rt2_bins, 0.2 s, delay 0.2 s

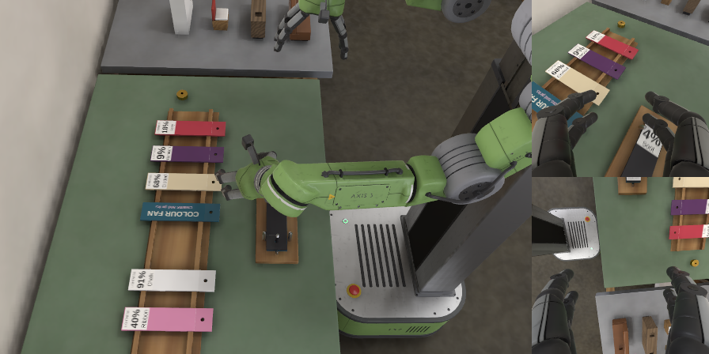R 344 -168 212, 10 9 -99, 99 -5 9, 126, tips 18 -74 147, 18 74 147, -18 74 147, -18 -74 147. L 493 90 86, 33 -60 -73, -88 -48 1, 68, tips 18 42 146, 18 -42 146, -18 -42 147, -18 42 147. Base. Camera 476 651 931, -3 -55 -84, -100 2 3

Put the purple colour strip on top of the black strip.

0 128 128 128 128 128 128 0 128 128 128 128 128 128 128 128 128 128 128 128 143 117 128 128 128 156 118 128 128 128 128 128 128 128 128 128 128 128 128 128 128 128
